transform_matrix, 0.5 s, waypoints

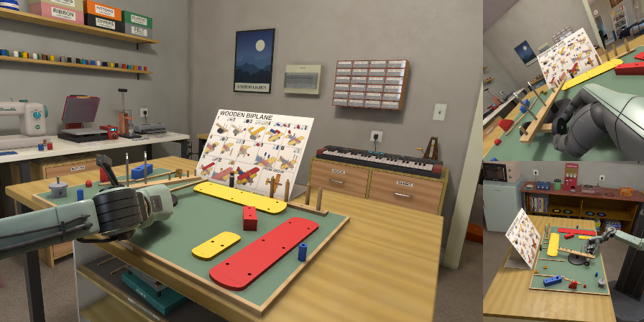R 352 -320 51, 86 27 -42, 30 -95 0, 18, tips 19 30 148, 20 82 150, 8 54 76, -13 51 68. Base. Camera -401 -254 332, 89 -41 -22, -41 -91 5
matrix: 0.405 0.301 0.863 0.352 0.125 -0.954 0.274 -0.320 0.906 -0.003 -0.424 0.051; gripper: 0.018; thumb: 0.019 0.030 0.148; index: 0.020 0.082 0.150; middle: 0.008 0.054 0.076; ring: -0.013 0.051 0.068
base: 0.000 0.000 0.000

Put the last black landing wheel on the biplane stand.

matrix: 0.415 0.301 0.859 0.357 0.131 -0.954 0.271 -0.317 0.901 0.000 -0.435 0.051; gripper: 0.003; thumb: 0.019 0.037 0.147; index: 0.021 0.074 0.149
